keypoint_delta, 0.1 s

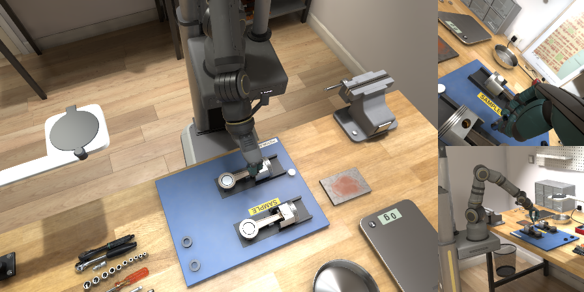R 65 642 321, 3 100 1, 30 0 -95, 5, tips 12 29 104, 20 48 106, 5 45 105. Base. Camera 766, -2 86 51, 100 3 0

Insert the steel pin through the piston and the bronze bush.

R528509526499501496499501507t502513496i498490496m500496498 B500500500
